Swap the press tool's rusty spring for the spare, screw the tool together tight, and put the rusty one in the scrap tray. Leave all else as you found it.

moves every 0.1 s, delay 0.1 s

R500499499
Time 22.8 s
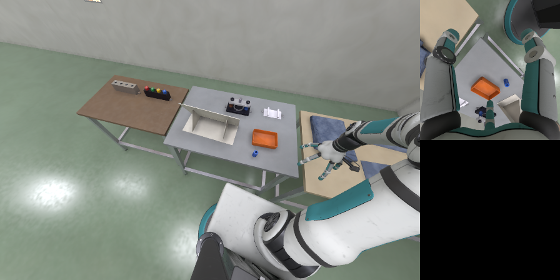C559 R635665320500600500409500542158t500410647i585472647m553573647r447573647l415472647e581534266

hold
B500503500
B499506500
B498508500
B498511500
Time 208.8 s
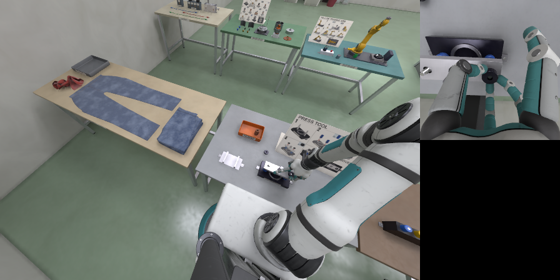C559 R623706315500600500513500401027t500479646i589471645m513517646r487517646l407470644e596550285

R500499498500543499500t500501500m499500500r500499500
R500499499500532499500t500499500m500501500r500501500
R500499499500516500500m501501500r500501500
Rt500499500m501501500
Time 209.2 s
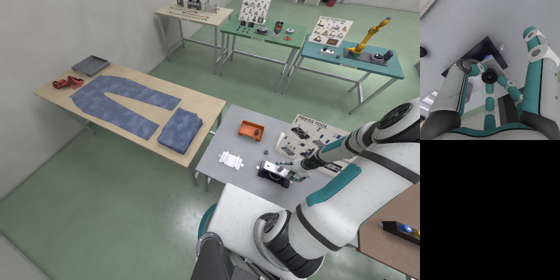C559 R623706315500600500453500412029t500477647i589471645m513518646r486518647l407470644e596550285

Rm501501500r499501500
Rt500497500i503499499m502502500r498502500l497499499
Rm501502500
Rt500499500i506498497l495499497
R500499499500494500500t500499500i512496493m501502500r499501500l491497493
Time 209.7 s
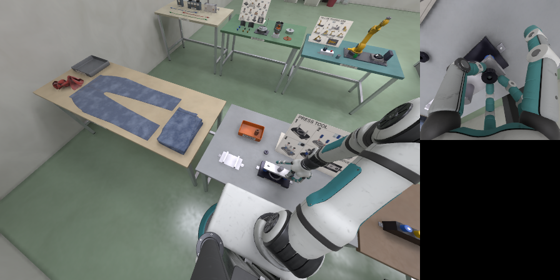C559 R623706315500600500450500414034t500474646i591471644m515520646r485520647l405469643e596550285

R500498499500480500500i513496492l492497494
R500497499500466500500i513496491l487496490
R500497499500455500500i510496492r500501500l490497492
R500497499500448500500i508497493l492498493
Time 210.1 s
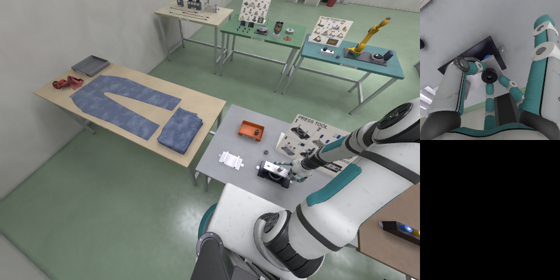C559 R623706315500600499475500403037t500473646i604466636m516521646r484521647l395466636e596550285

R500498499500447500500
R500499499500448500500i503499497l497499497
R500499499501448500500
R500499499500448501500
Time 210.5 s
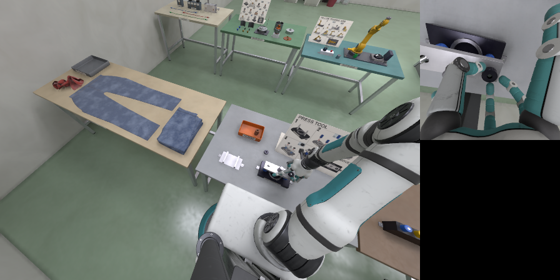C559 R623705315501600499549499413038t500473646i612464630m516521646r484522647l390464632e596549285

R500499499500448500500l497499497
R500500499500448500500
R500499499500448500500
R500499499500448500500
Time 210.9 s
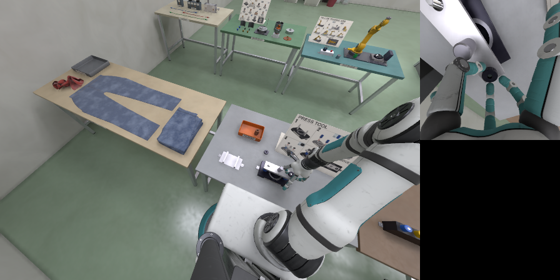C559 R623705315501600500596499471038t500473646i612463629m516521646r484522647l389464631e596549285

R500500499500448500500
R499501499500448501500
R500501499500450501500t500502500m499499500r502497500l499500498
R500501499500457500500t500505500m497496500r503496500
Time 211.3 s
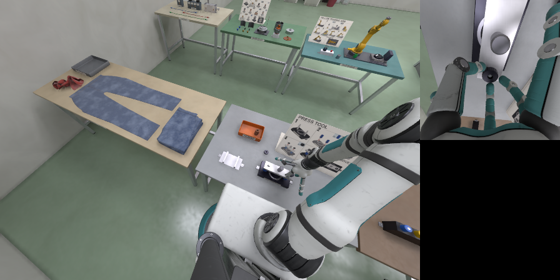C559 R623706315500600500589500546038t500473646i612463629m516521646r484522647l389464631e596550285

R500501499500469500500m495493500r503496500
R499501499500484500500t500505500m497497500r503495500l497499497
Rt500501500m500501500r503495500
Rt500504498m498497498r502497498
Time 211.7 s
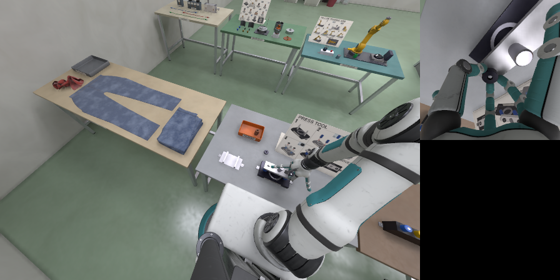C559 R623706315500600500559500581029t500477647i612463629m513518647r487518647l391465633e596550285

Rt500516491i499501502m491486492r509488492l499499499
R500500498500507500500t500527482i496501503m485478485r515480484l502500502
R500499499500523500500t500523486i494502505m487481488r513483487l505502504
R500499499500537500500t500524484i494502505m487480486r513481486l507502505
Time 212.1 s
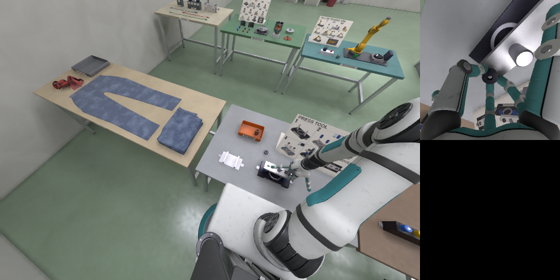C559 R623706315500600500561500579025t500479646i612464630m512517646r488517646l391464633e596550285

R500499499500543500500t500522486i494502505m487482487r511482487l506502505
R500499499500544500500t500525483i494502505m485480485r513480485l506502504
R500499499500544500500t500528481i494502504m483478483r514478483l506502504
R500499499500543500500t500529479i494502504m482477482r514477482l504501503
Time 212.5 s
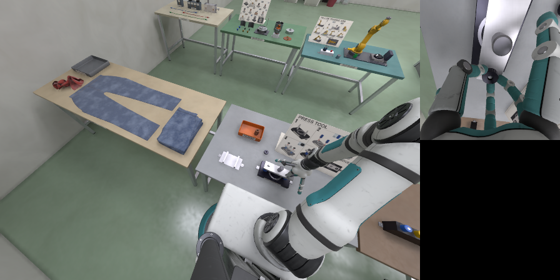C559 R623707315500600500595500532025t500480645i604466636m513517646r489517646l398467638e596550285

R500499499500543499500i494502504l505502503
R500499499500544499500i493502504l503501502
R500498499500544500500t500529480i493502504l501500500
R500498499501542500500i493502504l501500500
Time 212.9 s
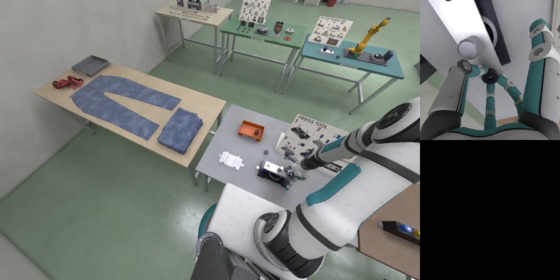C559 R623707315501600500595499468025t500480645i597468641m512517646r489517646l405469643e596550285

R500499499500536500500
R500498499500530500500i496501502l503501502
R500498499500526500500i498501501l504501502
R501499499500523500500t500525483i498501501m485480485r512479485
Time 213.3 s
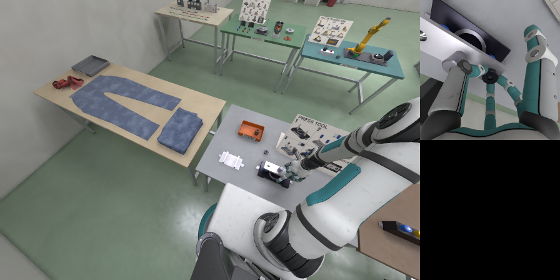C559 R623707315500600500565500424025t500480645i590470645m513517646r489517646l406469643e596550285

R501498499500520500500t500522486m486483487r509481488l502501501
R501498499500517500500t500525484m483481485r510479486l502501500
R501499499500516500500t500528481m481480483r511476484
R501498499500515500500t501529480m480479482r512475483l502501500
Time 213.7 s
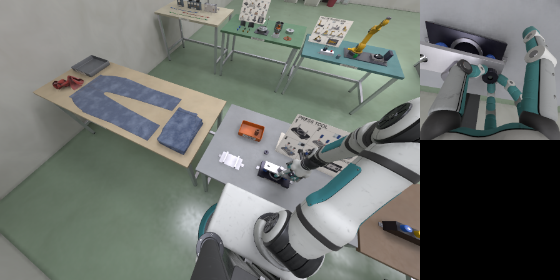C559 R623707315500600500540500408025t500480645i589471646m514515646r491518646l410470645e596550285

R500498499500515500500
R500499499500514500500t501529480r511474482
R501498499500514499500t501529480i501500500
R501498499500513499500
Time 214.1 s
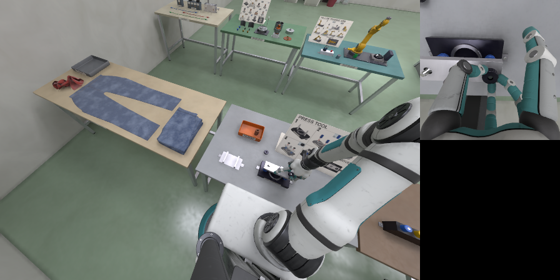C559 R623707315500600500520500402025t500480645i588471646m515515646r492518646l412471645e596550285

R501499498500509500500
R501498498500506500500t501529480i500500499m478481482r509473482
R501498499500505500500
R501499499500506500500
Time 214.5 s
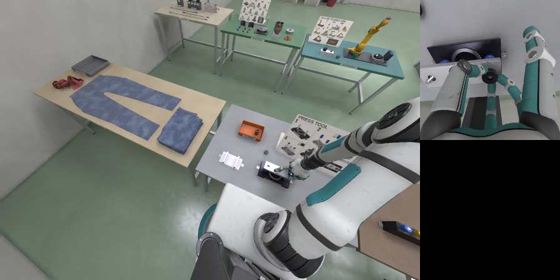C559 R623707315500600500506500400025t500480645i589471646m515515646r492518646l412471645e596550285

R501498498500506500500
R500498498500505500500t501529480m477482482r508472482
R501499498500505500500t501529480r507471482
R501498498500506500500t502529480m476482482
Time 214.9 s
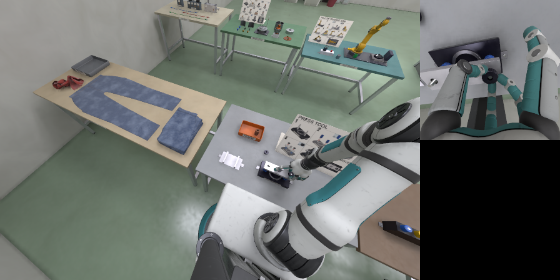C559 R623707315500600500500500400025t500480645i589471645m515514646r492519646l412471645e596550285

R500499499500500500500t502529480m476483482r506470482
Rt502529480
Rt502529480m480484484r509469480
Rt502529480l500500501
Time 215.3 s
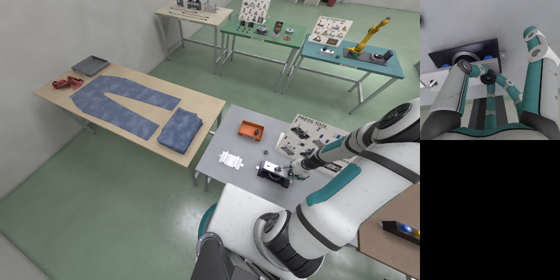C559 R623707315500600500499500400024t500480645i589471645m511514645r489519646l411471644e596550286

Rt502529480
Rt502527481m482484485r511471480
Rt501514493m491492494r506486493l501500500
Rt500499500m499500500r500499500
R497498499m500501500r499500500
Rr499500500
Rt500500499m499500499
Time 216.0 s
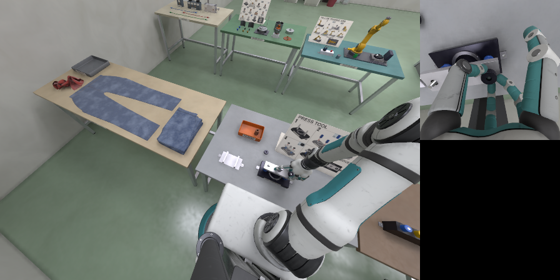C559 R624706315500600500498500400028t500478646i589471645m514515646r489521647l410471644e596550285

Rt500499500i502499499m499501499r498500500l498500499
Rt500495500i504499498m502505499r495504499l496499498
Rt500492500i511496494m503508499r493505499l489496494
Rt500493500i513496492m504509500r495503499l487496492
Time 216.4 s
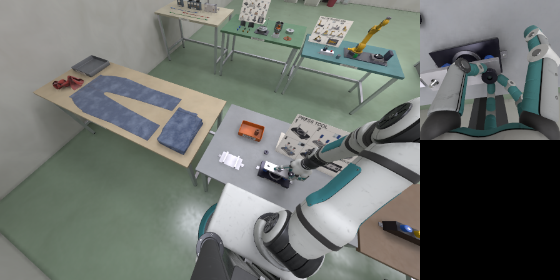C559 R623706315500600500498500400032t500476646i591471644m515517646r487521647l409471644e596550285

Rt500497500i516495490m502505501r497501500l485495490
R500496499t500500501i513496491l487496491
R500491499m500500501r500500501l491497493
R500482499i504499496l495498496
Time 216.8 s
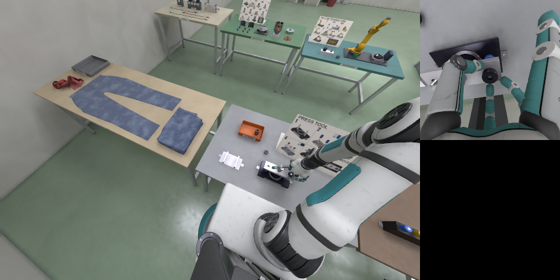C559 R623706315500600499499499400045t500470646i609465633m518525646r482524646l392465634e596550285

R499473500i502499498
R496469506500491500500i502499498
R492470516500477500500i503499497
R489479525500463500500i502499498
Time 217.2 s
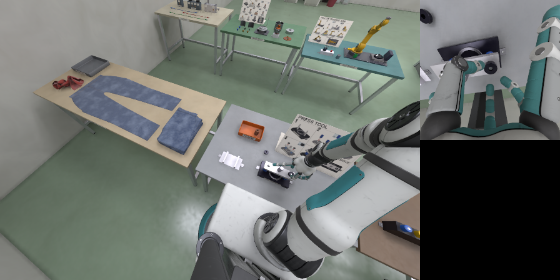C559 R623696316500600500503500400044t500470647i611464631m518525647r482524647l387463629e590544280

R488490529500454500500
R488498530500449501500
R487499529500448501500
R487499529500447500500
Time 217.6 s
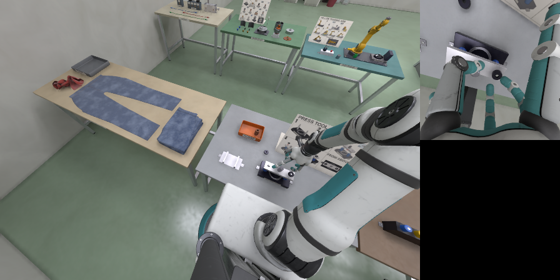C559 R618691328501600500562499421044t500470647i613463629m518525647r482524647l387463629e585543283

R487499529501447500500
R487499529501448501500
R487499529500448501500
R487500529500447500500
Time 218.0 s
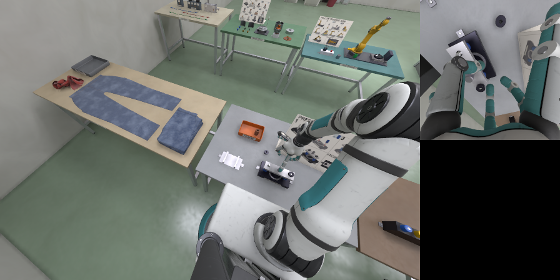C559 R612690341500600500599500487044t500470647i613463629m518525647r482524647l387463629e583545288

R488500530501447500500
R488501529501448501500
R488502529500449501500
R489514525500457500500
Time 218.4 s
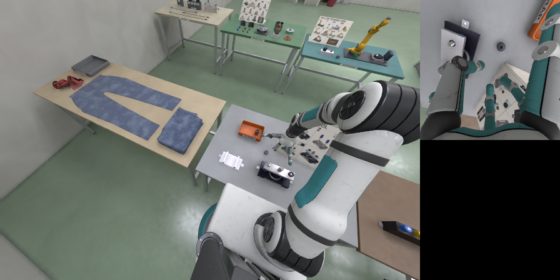C559 R607691354500600500580500561044t500470647i613463629m518525647r482524647l387463629e580549295

R491530519501471500500
R495542511501485500500
R498547504
R500545499501499500500
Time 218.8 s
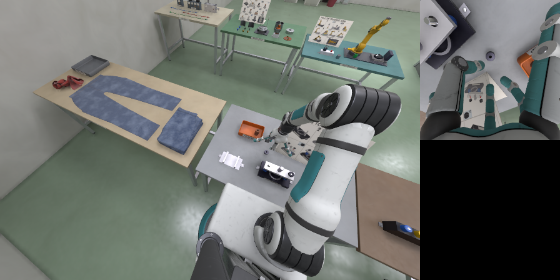C559 R603702363500600500544500590044t500470647i613463629m518525647r482524647l387463629e580559304

R501538498
R501528498
R500519498
R500510498
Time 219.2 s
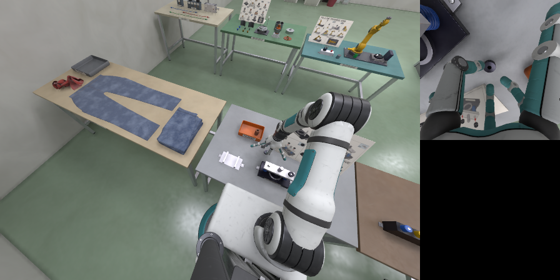C559 R602719363500600500543500590044t500470647i613463629m518525647r482524647l387463629e583570312

hold
hold
hold
hold
R501503499
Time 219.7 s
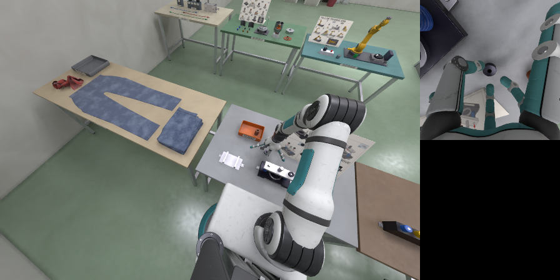C559 R602722363500600501543499590044t500470647i613463629m518525647r482524647l387463629e584572313

R502508499
R503512499
R502514500t500502500m499499500r501498500
R501512499t500505500m497496500r503495500
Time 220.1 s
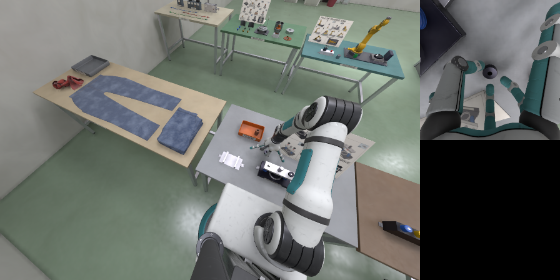C559 R603726363500600500543500590044t500470647i613463629m518525647r482524647l387463629e584575314

R500509499t500505500m495493500
Rt500505500m497496500r503495500
Rt500505500m497496500r504495500
R501499499t500502499m499498499r502498499
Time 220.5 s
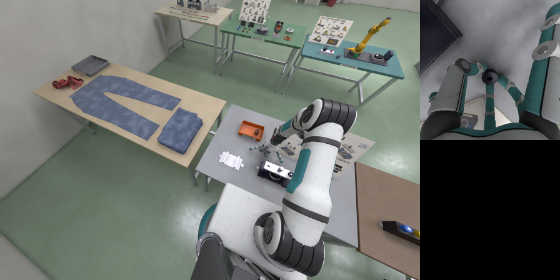C559 R603730363500600500543500590032t500476647i613463629m514520647r485519647l387463629e585578315

Rt500505497i498501501m497495498r504496497l501501501
Rt500507496i495502505m496495497r504494496l505502505
Rt500508496i494502505m496495497l507502506
R500497499i494502505m496495497r504494497
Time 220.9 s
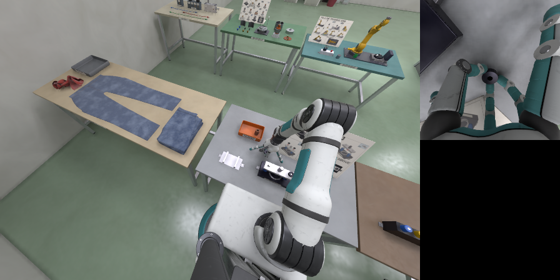C559 R603730363500600500543500590028t500478646i610464631m513518646r487518646l390464632e585578315

R500492499i492503506l506502505
R500486499i495502504l506502505
R501477498l506502505
R501467498t500508497m496494497r504494497l504501503
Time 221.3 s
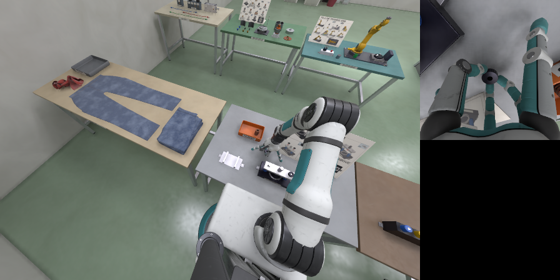C559 R603726363500600501543499590027t500478646i599468641m512517646r487518646l397467638e584576314

R501456499t500509496m495493496r505493496
R500450499499498500500t500510495m494492495r506492495
R500451499499491500500t500511494r506491495
R500456498500481501500
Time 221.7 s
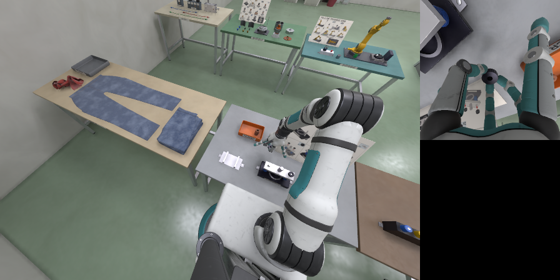C559 R603707363500600500541500591027t500479646i600468640m512517646r487517646l400467640e582564308

R500464497500465501500
R500471495500453500500
R498478490500448500500
R496483483500448500500
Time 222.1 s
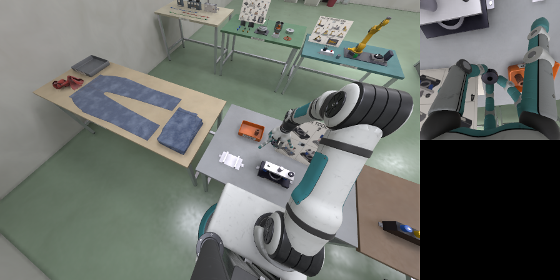C559 R603693362500600501487499599026t500479645i600468640m512517645r487517646l400467640e579554300

R494490479500448500500
R494495476500448500500
R494498475499449500500
R494499475499449500500
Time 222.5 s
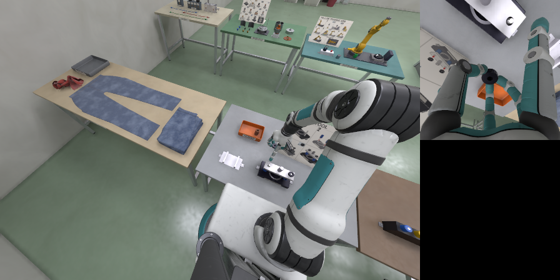C559 R600690353500600500422499563026t500479645i600468640m512517645r487517646l400467640e577548294

R493499475500448500500
R493499474500447500500
R493499474500446500500
R493499474500446500500
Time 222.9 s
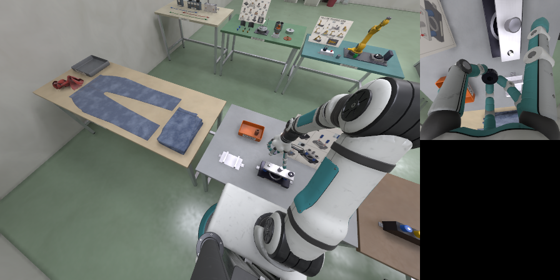C559 R597690343500600499400500490026t500479645i600468640m512517645r487517646l400467640e576544290

R493502473500447501500
R493505473500449501500
R494514477500463500500
R496524485500481500500
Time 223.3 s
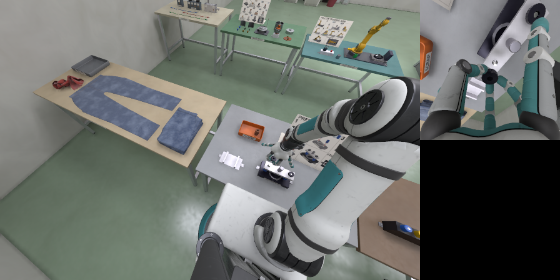C559 R594692332500600500434500425026t500479645i600468640m512517645r487517646l400467640e575541286

R498525492500493500500
R500519497
R500509498
hold
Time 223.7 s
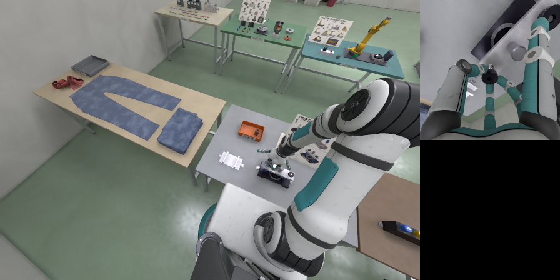C559 R593701329500600499442499418026t500479645i600468640m512517645r487517646l400467640e577545291

R500499498
hold
hold
R501500500
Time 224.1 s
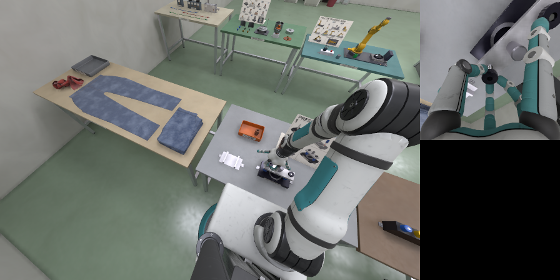C559 R593702329500600500442500419026t500479645i600468640m512517645r487517646l400467640e577546291

R502501499t500510495m495491496
R502502499
R501502499
R500503499
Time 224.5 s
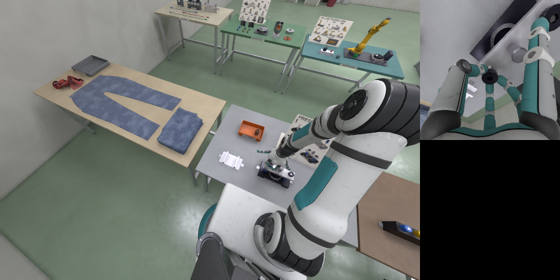C559 R594702330500600500442500419026t500479645i600468640m512517646r487517646l400467640e578546292

R500504498
R500504498
R500503499
R500503499
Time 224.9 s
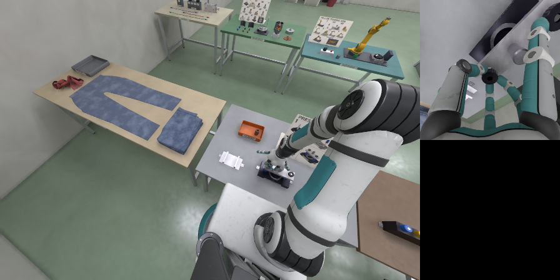C559 R594704329500600499442500419026t500479646i600468640m512517646r487517646l400467640e578548293

R501503499
R501502499
hold
hold
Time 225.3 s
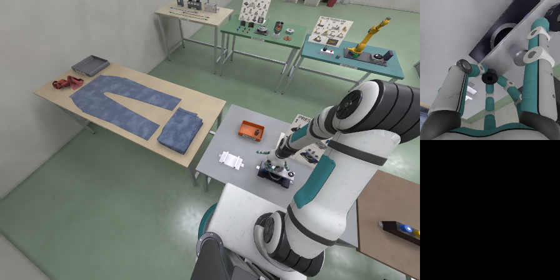C559 R594705330500600500442500419026t500479645i600468640m512517646r487517646l400467640e579548294

R500501499500514500500
R500501499500530500500
R501501499500544500500
R501501499500552500500
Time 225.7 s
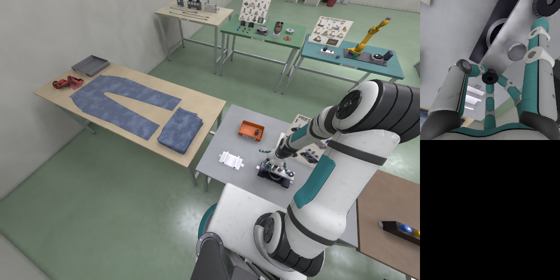C559 R594705330500600499421500438026t500479645i600468640m513517646r487517646l400467640e579548295

R501501499500555500500
R501501499500555500500m493491494r505492496
R501501498500555500500
R500501498500555499500
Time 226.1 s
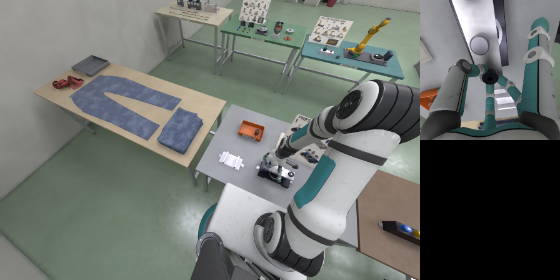C559 R594705330499600499401499512026t500479645i600468640m513517646r488517646l400467640e579549295

R500501499500555499500
R501501499500554500500
R501501498501554500500
R500501498500554500500
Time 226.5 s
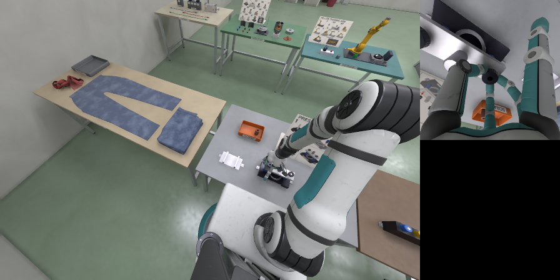C559 R594706330500600500439500579026t500479646i600468640m513517645r488517646l400467640e579549295

R500500498500553500500
R501501498500553500500m493492495
R500501498500553500500
R500500499500553500500
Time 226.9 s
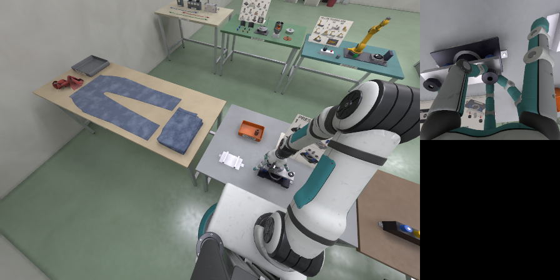C559 R594706330500600500512500599026t500479646i600468640m513517645r488517646l400467640e579548294

R500501499500553500500
R500501498500553500500
R500500498501553500500
R500501498501553500500
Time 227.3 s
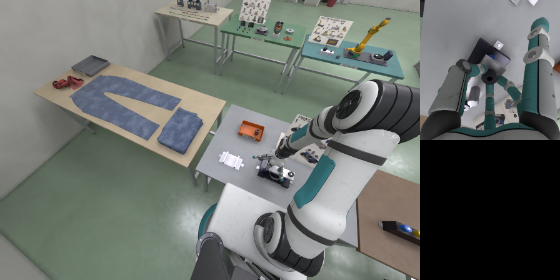C559 R594706330500600500578500563026t500479646i600468640m512517645r487517646l400467640e579549295

R500501499500553500500
R500500499500553500500
R500501499500553500500
R500501498500553500500
